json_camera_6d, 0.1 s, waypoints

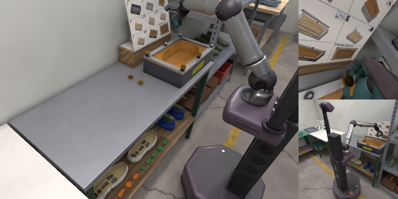R 161 -449 1341, -7 77 64, -15 -64 75, 14, tips 17 27 107, 18 66 108, 6 45 65, -10 42 57, -22 41 52. Base. Camera 1509, 7 -77 -64
{"arm": {"position": [0.161, -0.449, 1.341], "rotation": [-0.986, 0.047, -0.163, -0.155, -0.641, 0.752], "gripper": 0.014, "thumb": [0.017, 0.027, 0.107], "index": [0.018, 0.066, 0.108], "middle": [0.006, 0.045, 0.065], "ring": [-0.010, 0.042, 0.057], "little": [-0.022, 0.041, 0.052]}, "base": [0.000, 0.000, 0.000]}

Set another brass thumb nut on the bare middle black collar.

{"arm": {"position": [0.161, -0.448, 1.340], "rotation": [-0.986, 0.047, -0.162, -0.155, -0.641, 0.752], "gripper": 0.000, "thumb": [0.018, 0.028, 0.105], "index": [0.018, 0.062, 0.106], "middle": [0.006, 0.045, 0.065], "ring": [-0.010, 0.042, 0.057], "little": [-0.021, 0.041, 0.052]}, "base": [-0.009, -0.065, 0.000]}
